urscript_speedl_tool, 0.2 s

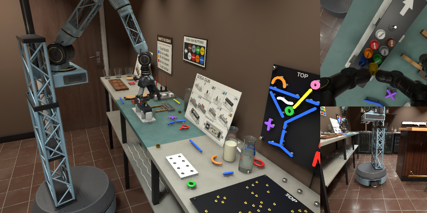R -88 537 1431, 0 100 0, 61 0 79, 7, tips 0 -17 157, 30 95 176, 0 13 160, -30 95 176. Base. Camera 1554, 0 37 93, 100 0 0

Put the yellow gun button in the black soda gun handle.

speedl(in_tool([-0.001, -0.003, 0.003, 0.00, 0.00, 0.00]), a=5)
rq_move(255)
set_thumb([0.000, 0.000, 0.000])
set_index([0.000, 0.000, 0.000])
set_middle([0.000, 0.000, 0.000])
set_ring([0.000, 0.000, 0.000])
set_base([0.000, 0.000, 0.00])
